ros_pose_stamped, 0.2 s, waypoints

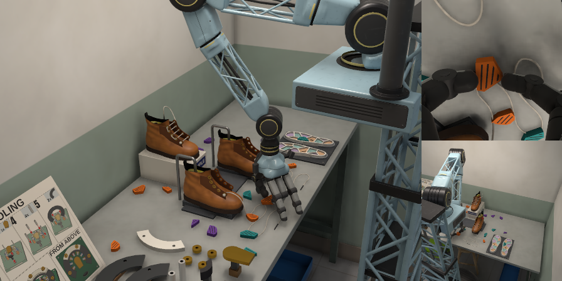R 298 92 24, -5 2 -100, -91 41 5, 27, tips 0 -28 158, 30 109 169, 0 22 160, -30 106 171. Camera -323 1329 945, 51 -74 -45, -83 -55 -3
pose: {position: {x: 0.2976, y: 0.0918, z: 0.0244}, orientation: {x: 0.541, y: -0.840, z: -0.021, w: 0.014}}
gripper: {position: 0.0267}
thumb: {thumb_x: 0.0000, thumb_y: -0.0283, thumb_z: 0.1579}
index: {index_x: 0.0303, index_y: 0.1088, index_z: 0.1692}
middle: {middle_x: 0.0000, middle_y: 0.0216, middle_z: 0.1602}
ring: {ring_x: -0.0303, ring_y: 0.1055, ring_z: 0.1713}

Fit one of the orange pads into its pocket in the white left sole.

pose: {position: {x: 0.3065, y: 0.0892, z: 0.0572}, orientation: {x: 0.529, y: -0.849, z: -0.021, w: 0.014}}
gripper: {position: 0.0120}
thumb: {thumb_x: 0.0000, thumb_y: -0.0259, thumb_z: 0.1568}
index: {index_x: 0.0303, index_y: 0.1097, index_z: 0.1686}
middle: {middle_x: 0.0000, middle_y: 0.0183, middle_z: 0.1589}
ring: {ring_x: -0.0303, ring_y: 0.1079, ring_z: 0.1695}
